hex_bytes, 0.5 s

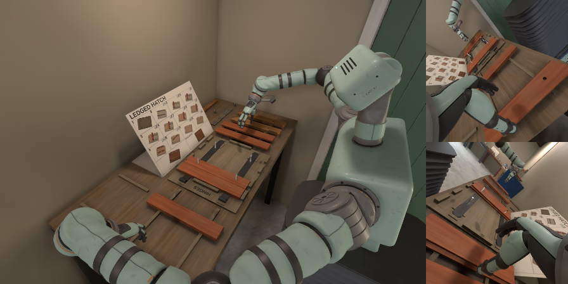R 178 607 965, -7 100 -6, -69 -9 -72, 70, tips 13 -2 105, 18 81 105, 3 81 105. L -212 601 312, -7 99 -10, -49 -12 -86, 70, tips 13 2 104, 17 -81 106, 3 -81 105. Base. Camera 713, 1 60 80, 100 -1 0

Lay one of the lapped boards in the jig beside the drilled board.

7CF81A81E7FE8088012138008008008008008008008008007CB80982C80481080220780080080080080080080080080070978B800
